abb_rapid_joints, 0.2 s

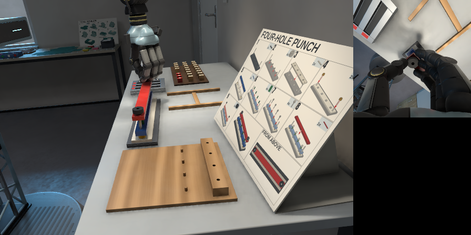R joints -43 45 -34 119 52 30 13, 601 154 117, 1 1 -100, 75 -66 0, 23, tips 0 -22 175, 30 15 176, 0 24 179, -30 15 176. Torso joints 591. Base. Camera 768 -801 360, -7 91 -40, 100 4 -8
MoveAbsJ [-43.3,45.3,-33.6,119.2,51.8,30.3,12.5], vmax, fine, tool0;
g_MoveTo 23.3;
Set_thumb [0.0,-22.3,175.3];
Set_index [30.3,15.3,176.0];
Set_middle [0.0,24.3,178.5];
Set_ring [-30.3,15.1,176.1];
Set_torso [590.7];
Set_base [0.0,0.0,0.0];

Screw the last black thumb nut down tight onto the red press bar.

MoveAbsJ [-47.7,47.6,-39.5,119.3,57.4,34.1,32.1], vmax, fine, tool0;
g_MoveTo 8.2;
Set_thumb [0.0,-16.0,173.1];
Set_index [30.3,15.6,176.0];
Set_middle [0.0,13.9,175.7];
Set_ring [-30.3,15.4,175.9];
Set_torso [589.6];
